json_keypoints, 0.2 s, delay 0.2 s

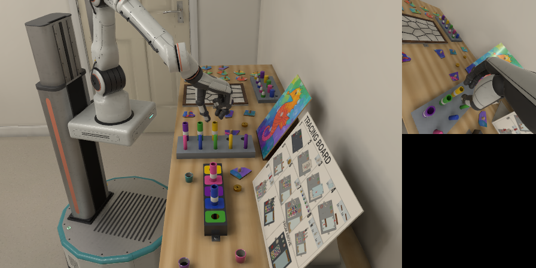R 536 -95 141, 3 2 -100, 69 73 4, 29, tips 21 41 176, 34 92 178, 9 92 178, -14 57 94, -30 55 85. Base. Camera 833 -1225 766, -25 82 -52, 96 28 -2
{"arm": {"points": [532.2, -97.7, 260.8, 519.6, -112.6, 139.9, 553.1, -77.0, 141.9], "thumb": [21.0, 41.3, 176.4], "index": [33.9, 91.6, 178.1], "middle": [8.7, 91.6, 178.0], "ring": [-14.0, 56.9, 94.0], "little": [-30.1, 55.2, 84.9]}, "base": [0.0, 0.0, 0.000]}

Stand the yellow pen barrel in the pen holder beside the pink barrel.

{"arm": {"points": [529.0, -86.6, 249.7, 516.4, -100.4, 128.7, 549.7, -64.8, 131.0], "thumb": [21.1, 40.6, 176.4], "index": [33.9, 91.4, 178.1], "middle": [8.7, 91.5, 178.0], "ring": [-14.0, 56.8, 94.1], "little": [-30.4, 55.0, 84.9]}}
